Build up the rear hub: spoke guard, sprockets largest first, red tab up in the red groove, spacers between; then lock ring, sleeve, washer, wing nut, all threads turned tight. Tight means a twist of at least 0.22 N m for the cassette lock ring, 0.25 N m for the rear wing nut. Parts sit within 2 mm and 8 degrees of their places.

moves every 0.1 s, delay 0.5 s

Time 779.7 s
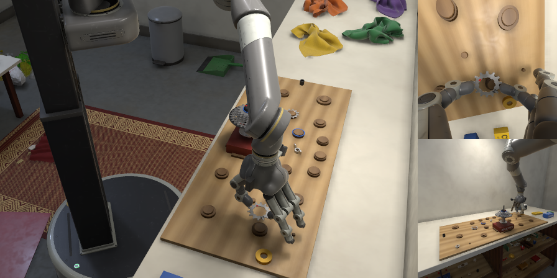C540 R528716444501600499580499440047t500463660i530600674m500534662r470605672e513605536

R500474548500487501500
R500475548500486502500
R500475547501486502500
R500475547501487501500e485470530
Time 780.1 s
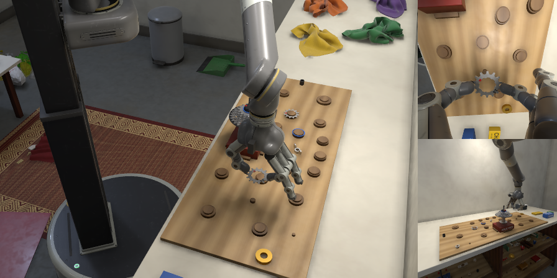C540 R528704465501600499591498459047t500463659i530600674m500534662r470601673e514590555

R500475546501487501500e483473533
R499477545501486501500e480474532
R499480543501486501500e477474532
R499487540501487501500e478479529
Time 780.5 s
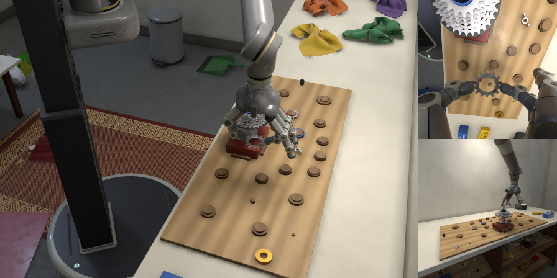C540 R527692486501600499598499479047t500463659i530600674m500534662r470600674e510576573

R500496537500487501500e482485524
R500508530500487501500e490495516
R501521520501486501500e499504507
R500527509501489500500e506510500
